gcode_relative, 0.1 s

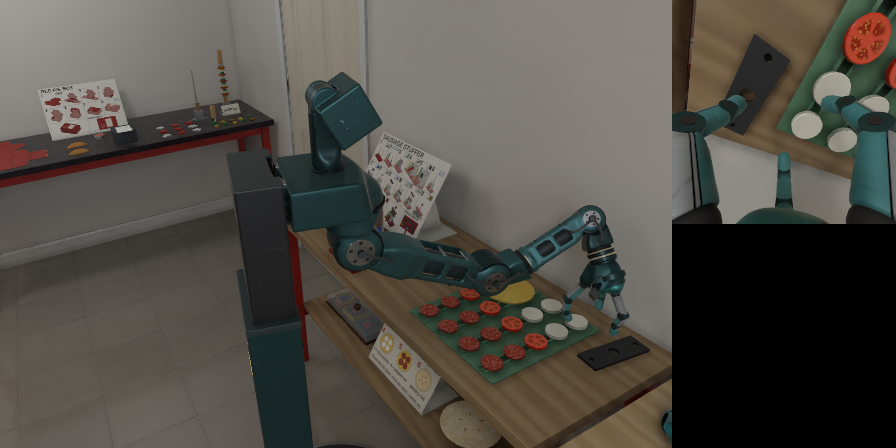R 648 -90 77, -1 1 -100, -18 98 1, 98, tips 0 -57 152, 49 28 152, -50 29 152. Base. Camera -172 -958 906, 19 87 -46, 97 -24 -5

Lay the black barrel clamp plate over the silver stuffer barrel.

G91 G1 X7.0 Y-12.2 Z-6.8 A0.2 B0.0 C-1.1 S98.1
